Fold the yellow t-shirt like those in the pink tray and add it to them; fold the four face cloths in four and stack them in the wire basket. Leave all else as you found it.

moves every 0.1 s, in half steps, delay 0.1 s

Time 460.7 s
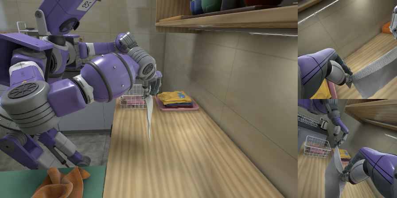C523 R503562418500594533543470585000t517538625i522553626m504549625r487547622e439544336 L503562470508598484401510510000t514461625i522448626m501450625r487453622e450535550

hold
hold
hold
hold
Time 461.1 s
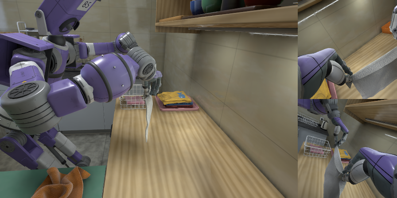C523 R503562418500594533543470585000t517538625i522553626m504549625r487547622e439544336 L503562470508598484401510510000t514461625i522448626m501450625r487453622e450535550

hold
hold
hold
hold
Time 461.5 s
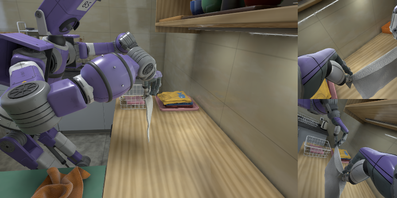C523 R503562418500594533543470585000t517538625i522553626m504549625r487547622e439544336 L503562470508598484401510510000t514461625i522448626m501450625r487453622e450535550

hold
hold
hold
hold
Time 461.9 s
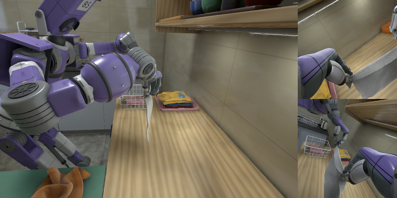C523 R503562418500594533543470585000t517538625i522553626m504549625r487547622e439544336 L503562470508598484401510510000t514461625i522448626m501450625r487453622e450535550

hold
hold
hold
hold
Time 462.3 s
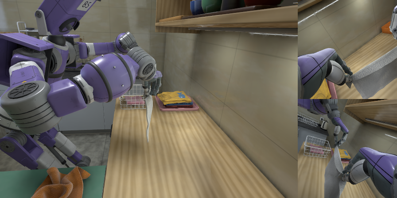C523 R503562418500594533543470585000t517538625i522553626m504549625r487547622e439544336 L503562470508598484401510510000t514461625i522448626m501450625r487453622e450535550

hold
hold
hold
hold
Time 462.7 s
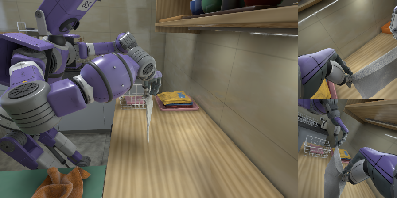C523 R503562418500594533543470585000t517538625i522553626m504549625r487547622e439544336 L503562470508598484401510510000t514461625i522448626m501450625r487453622e450535550

hold
hold
hold
hold
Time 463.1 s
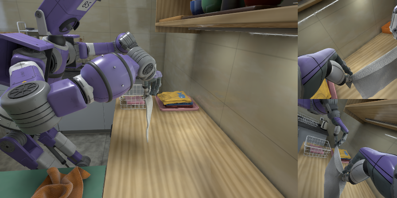C523 R503562418500594533543470585000t517538625i522553626m504549625r487547622e439544336 L503562470508598484401510510000t514461625i522448626m501450625r487453622e450535550

hold
hold
hold
Lm504513493
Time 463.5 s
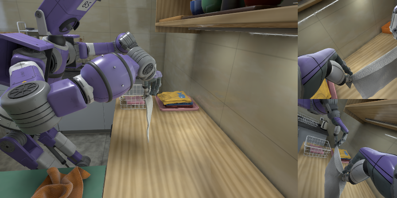C523 R503562418500594533543470585000t517538625i522553626m504549625r487547622e439544336 L503562470508598484401510510000t514461625i522448626m501450625r487453622e450535550

R498500498 L496502501
R492504500 L492504502
R485508499500500502500 L486508501500498502500
R480512500 L480510500
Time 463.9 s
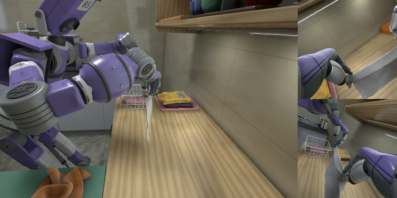C523 R501563418499594533543470585000t517538625i522553626m504549625r487547622e437544336 L501563470508598484401510509000t514461625i522448626m501450625r487453622e450535550

R477516498500500502500 L476516501503496504500
R473520499501498504500 L472522502503496504500
R475530499503498505500 L475528499503496505500
R484540499503498505500 L484538501504494507500
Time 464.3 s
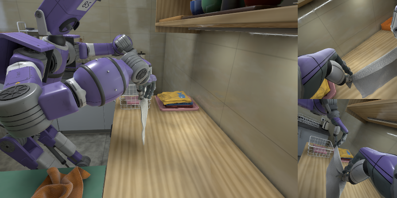C523 R496568418497594534543470585000t517538625i522553626m504549625r487547622e434545334 L496568470506599486400507507000t514461625i522448626m501450625r487453622e449537550

R496546499504498507500 L498546500504496509500e505510495
R514544499504496507500 L516546501502498510500
R530542498504496509500 L531540500502500510500
R536540499504498507500 L537538501500500508500
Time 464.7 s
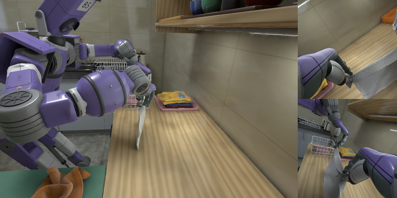C523 R497576418491593537543470585000t517538625i522553626m504549625r487547622e434548334 L497576470500599488400501505000t515461625i522448626m501450625r487453622e450539549

R538538499503498505500 L541536500500500508500
R538538499503500505500e527514521 L541536500502500508500
R541536500 L541536500501500506500
R541532500500502502500 L541532502
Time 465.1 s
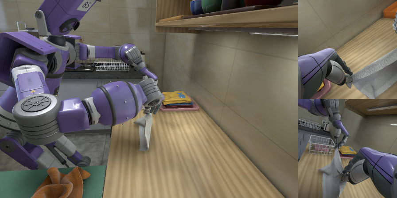C523 R505584417487591539544470585000t517538625i522553626m504549625r487547622e440553339 L504584469494599489400494505000t515461625i522448626m501450625r487453622e453542546

R541532500498504500500 L543532502498500502500
R540530498 L545530499498500502500
R542530498500504498500 L545530499501500504500
R543528500500504500500 L545530499
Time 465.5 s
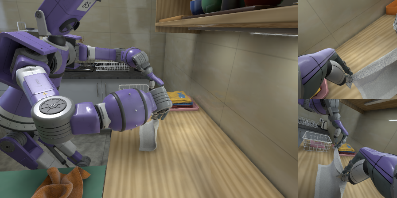C523 R514591418487591539545471584000t517538625i522553626m504549625r487547622e445556344 L513591469491599488400492505000t515461625i522448626m501450625r487453622e455546543

R543528500500504500500 L545530501500500502500e512506479
R541530500498504498500 L545530501500500500500e511506482
R539530500497506496500 L543528502499500496500
R535526499497508495500 L537526501
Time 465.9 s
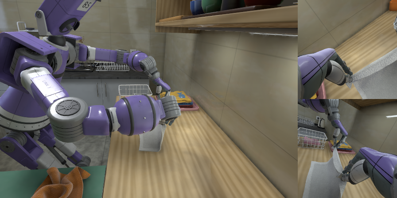C523 R523597418488591539548471583000t517538625i522553626m504549625r487547622e450560350 L522597469490599489401490505000t515461625i522448626m501449626r487453622e458548538

R530524498497508495500 L531522500499500494500
R526520499497506496500 L527520501
R520516500497504496500 L523518502499500496500
R516512501 L518514500501500496500
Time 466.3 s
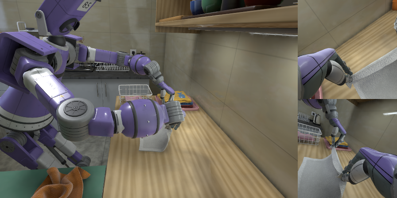C523 R529602418493592538551471581000t517538625i522553626m504549625r487547622e454562355 L529603470493599488400493505000t515461625i522448626m501449625r487453622e459551534

R510510498500502498500 L510508500
L504502501
L502500502
hold
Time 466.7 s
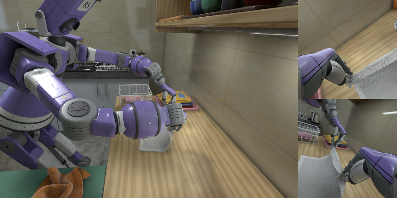C523 R531604418494592538551470580000t517538625i522553626m504549625r487547622e454563356 L531604470494599489400495505000t515461625i522448626m501450625r487453622e459552534

hold
R494500499498498498500 L494500501500500498500
R488500500496496499500 L486500501
R480500500493496497500 L478500500499500496500
R473502499493494497500e486490480 L473502499501498496500
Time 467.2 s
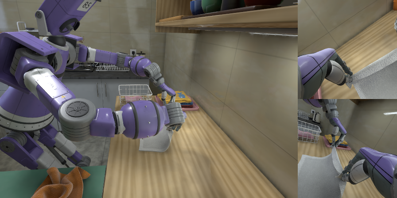C523 R529604418494593536550471582000t517538625i522553626m504549625r487547622e453562354 L529604470495599488400496505000t515461625i522448626m501450625r487453622e458552536

R465506499491492496500e483490477 L467506500501498496500
R461506498491488494500e481492475 L463508499501498494500
R457510498489488494500 L459512500501500494500
R457512498489488494500 L459512500503500493500
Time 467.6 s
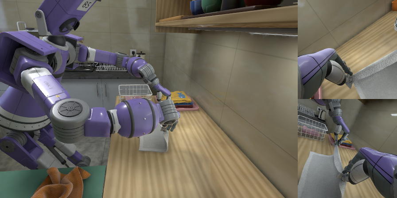C523 R523605418496595531544474586000t517538625i522553626m504549625r487547622e450561351 L523605469499599489400500504000t515461625i522448626m501449625r487453622e456553539

R457514498489488494500 L459514500503498493500e487506515
R457516498487486494500 L459516500
R459518498487486494500 L461518500502498500500
R461522498489488494500 L465524499502498502500
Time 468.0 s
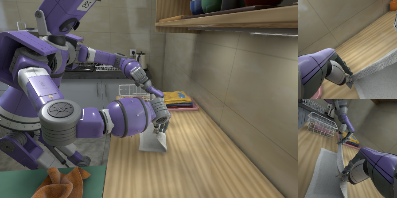C523 R514608417498598522535480591000t517538625i522553626m504549625r487547622e446560346 L515607469504599490400504503000t515461625i522447626m501450625r487453622e453555542

R465526497489488494500 L467526500502496502500
R465528499489488496500 L469528500503496504500
R467530498489488496500 L471532500
R469534496489488496500 L473534499501498506500
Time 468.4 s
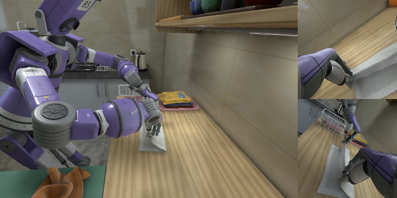C523 R506613417500599514526486596000t517538625i522553626m504549625r487547622e443560344 L507613469503600491400503501000t515461625i522448626m501449625r487453622e451559543

R473536497491488498500 L478534500504498509500
R477536496492488500500 L482534500505500513500e505504493
R481532498494488501500 L486530501505500513500
R485528499496490501500 L490524502502500512500
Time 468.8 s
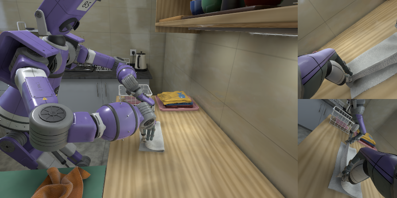C523 R500620416502600508518492598000t517538625i522553626m504549625r487547622e442562343 L502620468497600493400497500000t515461625i522448626m501449626r487453622e451562542

R489522498496492501500 L490520502502500510500
R493518497e505498503 L494516501504500507500
R498510498498498500500 L498510500
R499504496
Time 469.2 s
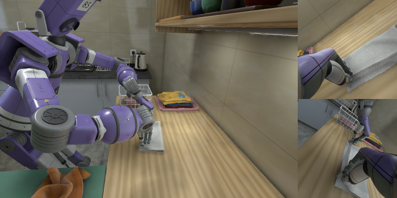C523 R498625416501600506512494599000t517538625i522553626m504549625r487547622e442562344 L500624468490599495400490500000t515461625i522448626m501449626r487453622e451563540

hold
hold
Rt504543475i496471485m501488493 Lt506457476m504513493r500499500
Rt502531484i497481491m500496496r500505501 Lt504472487i498515493m503503497r499490502
Rt499506496i499502499m500510500r500512501 Lt501505499i499488501m502482501r498475503
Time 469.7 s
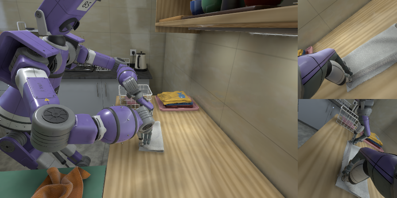C523 R498625416501600506512494599000t517538625i522553626m504549625r487547622e442562344 L499625468490599495400490500000t515461625i522447626m501449626r487452622e451563540

Rt498487499i499513499m501515500r499520500 Lt500529500i499470500m500468500r500462501
Rt499482501i497515499m501519501r501515500 Lt500535500i499471499m501468499r500475498
Rt500480501i498515498m501517501r501509499 Lt500527500i498477498m501481499r502488497
Rt500492500i498511498m500513500r501505500 Lt500510499i499490498r501494498
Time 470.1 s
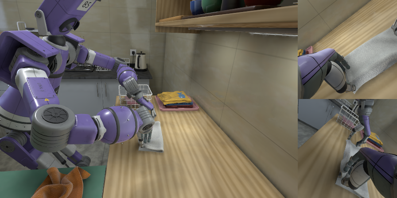C523 R498625416501600505512495599025t515527624i522568626m504566625r487567622e442562344 L500625468490599495401490500056t515488625i522420626m503416626r487418623e451563540

Rt500499500m500509500
L500500500
Ri499499500 Li500500501
Ri499497500m500500501
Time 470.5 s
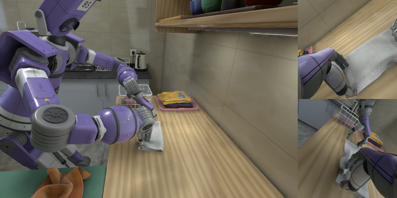C523 R498625416501600505512495599038t515523624i521577624m504575624r488570622e442562344 L500625468490599495401490500066t515493624i521413625m504413625r487413622e451563540

Ri499495500m500499501 Li500501500
Ri500494500m500498501
Ri500495501m500498501
Ri500496501m501498501
Ri500498501m500497500
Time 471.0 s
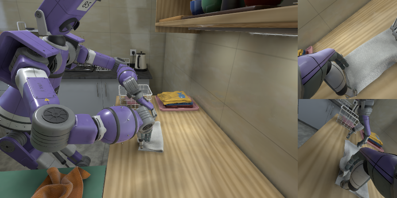C523 R498625416501600505512495599034t515523624i520571625m504573626r488570622e442562344 L500625468490599495401490500065t515493624i521414625m504413625r487413622e451563540

Ri501500500
hold
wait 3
R500498500 L500498500
R500494500 L500494500
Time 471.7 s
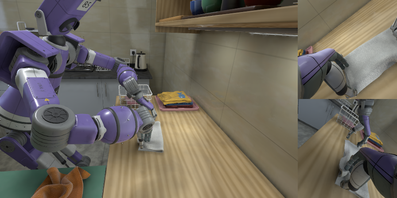C523 R498625416501600505512495599032t515523624i521570625m504571626r488570622e442562344 L500625468490599495401490500065t515493624i521414625m504413625r487413622e451563540

R500492500 L500492500
R500492500 L500492500
R500488500498502500500 L500488500500504498500
R502484498 L500480500499508496500
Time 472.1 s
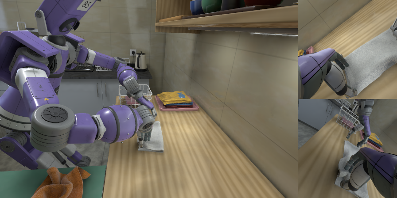C523 R498624416501600505512495599032t515523624i521570625m504571626r488570622e442562344 L500623468490599495401490500065t515493624i521414625m504413625r487413622e451562541

R501478496496502501500 L500474500499512496500
R501472494496504501500 L500470500499516496500
R500468492494506501500 L500468500499520496500
R500464488494510501500 L500470500499522494500
